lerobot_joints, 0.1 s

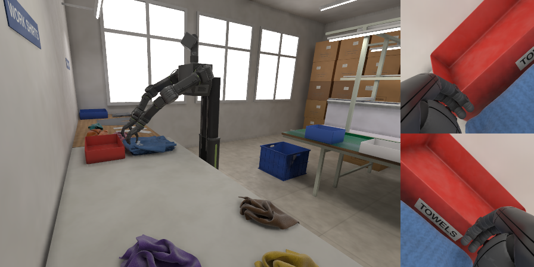R joints 58 39 -102 81 20 -41 84, 549 -198 100, 0 0 -100, 100 0 0, 36, tips 13 15 104, 18 64 105, 3 63 105, -11 64 102, -23 66 92. L joints 65 7 -116 67 28 -52 99, 547 -4 101, 0 0 -100, -100 0 0, 36, tips 12 -15 105, 18 -63 105, 3 -63 106, -11 -64 103, -23 -65 92. Torso joints 933. Base. Camera 798 1410 514, -48 -84 -24, -87 49 3
{"right_j1.pos": 57.8, "right_j2.pos": 38.9, "right_j3.pos": -101.8, "right_j4.pos": 81.2, "right_j5.pos": 20.0, "right_j6.pos": -41.0, "right_j7.pos": 84.1, "right_grip.pos": 44, "right_thumb_x.pos": 12.6, "right_thumb_y.pos": 15.2, "right_thumb_z.pos": 104.4, "right_index_x.pos": 17.7, "right_index_y.pos": 63.6, "right_index_z.pos": 105.3, "right_middle_x.pos": 3.1, "right_middle_y.pos": 63.3, "right_middle_z.pos": 105.4, "right_ring_x.pos": -10.9, "right_ring_y.pos": 63.7, "right_ring_z.pos": 102.4, "right_little_x.pos": -23.3, "right_little_y.pos": 65.7, "right_little_z.pos": 92.0, "left_j1.pos": 64.7, "left_j2.pos": 7.2, "left_j3.pos": -115.5, "left_j4.pos": 67.4, "left_j5.pos": 27.9, "left_j6.pos": -52.3, "left_j7.pos": 99.4, "left_grip.pos": 44, "left_thumb_x.pos": 12.2, "left_thumb_y.pos": -14.8, "left_thumb_z.pos": 104.6, "left_index_x.pos": 17.7, "left_index_y.pos": -63.2, "left_index_z.pos": 105.4, "left_middle_x.pos": 3.1, "left_middle_y.pos": -63.3, "left_middle_z.pos": 105.6, "left_ring_x.pos": -10.9, "left_ring_y.pos": -64.2, "left_ring_z.pos": 102.5, "left_little_x.pos": -23.5, "left_little_y.pos": -65.2, "left_little_z.pos": 91.7, "t1.pos": 932.9, "forward.pos": 0.0, "left.pos": 0.0, "turn_left.pos": 0.0}

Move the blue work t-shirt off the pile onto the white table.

{"right_j1.pos": 55.2, "right_j2.pos": 36.5, "right_j3.pos": -101.2, "right_j4.pos": 76.2, "right_j5.pos": 17.8, "right_j6.pos": -38.7, "right_j7.pos": 85.3, "right_grip.pos": 44, "right_thumb_x.pos": 13.0, "right_thumb_y.pos": 15.6, "right_thumb_z.pos": 104.4, "right_index_x.pos": 17.6, "right_index_y.pos": 63.2, "right_index_z.pos": 105.3, "right_middle_x.pos": 3.2, "right_middle_y.pos": 62.5, "right_middle_z.pos": 105.3, "right_ring_x.pos": -10.9, "right_ring_y.pos": 63.0, "right_ring_z.pos": 102.4, "right_little_x.pos": -23.3, "right_little_y.pos": 65.9, "right_little_z.pos": 91.9, "left_j1.pos": 61.7, "left_j2.pos": 5.1, "left_j3.pos": -115.8, "left_j4.pos": 61.5, "left_j5.pos": 26.2, "left_j6.pos": -49.4, "left_j7.pos": 99.5, "left_grip.pos": 44, "left_thumb_x.pos": 12.4, "left_thumb_y.pos": -14.6, "left_thumb_z.pos": 104.6, "left_index_x.pos": 17.6, "left_index_y.pos": -62.5, "left_index_z.pos": 105.4, "left_middle_x.pos": 3.1, "left_middle_y.pos": -63.4, "left_middle_z.pos": 105.5, "left_ring_x.pos": -10.8, "left_ring_y.pos": -63.5, "left_ring_z.pos": 102.5, "left_little_x.pos": -23.5, "left_little_y.pos": -65.4, "left_little_z.pos": 91.7, "t1.pos": 933.0, "forward.pos": 0.0, "left.pos": 0.0, "turn_left.pos": 0.0}
